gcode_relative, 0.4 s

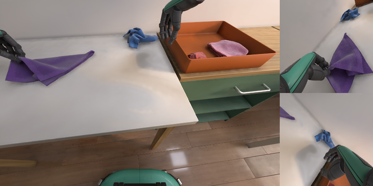R 636 -104 907, -1 -1 -100, 93 37 -1, 30, tips 15 24 124, 21 69 125, 4 69 125, -12 70 121, -28 72 109. L 569 452 866, 7 -2 -100, -97 24 -7, 0, tips 15 -42 125, 22 -57 125, 5 -54 126, -13 -49 122, -28 -51 110. Base. Head 0 32. Camera 245 0 1086, 59 0 -80, 0 -100 0

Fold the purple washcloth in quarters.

T2 G91 G1 X3.7 Y-1.7 Z22.4 A-0.5 B-1.4 C0.2 S0.0
